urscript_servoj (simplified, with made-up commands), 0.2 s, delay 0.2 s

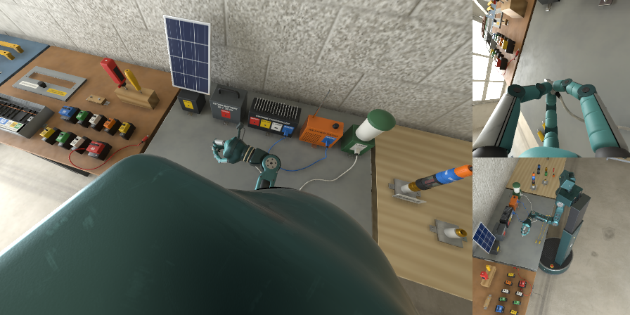R joints -24 -4 108 89 -79 104, 283 331 83, -17 77 -61, 14 -60 -79, 4, tips 0 -8 149, 10 6 151, -10 6 151. Torso joints 646. Base. Head 41 64. Camera 76 41 720, 33 29 -90, 66 -75 0
servoj([-0.4154, -0.0651, 1.8844, 1.5605, -1.3741, 1.8083])
rq_move(248)
set_thumb([0.000, -0.008, 0.149])
set_index([0.010, 0.006, 0.151])
set_middle([-0.010, 0.006, 0.151])
set_torso([0.646])
set_base([0.000, 0.000, 0.0000])
set_head([0.7227, 1.1204])

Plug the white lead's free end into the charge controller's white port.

servoj([-0.2356, -0.1013, 1.9289, 1.5424, -1.1913, 1.8178])
rq_move(236)
set_thumb([0.000, 0.006, 0.141])
set_index([-0.017, -0.006, 0.131])
set_middle([0.017, -0.006, 0.131])
set_base([0.000, 0.000, 0.0004])
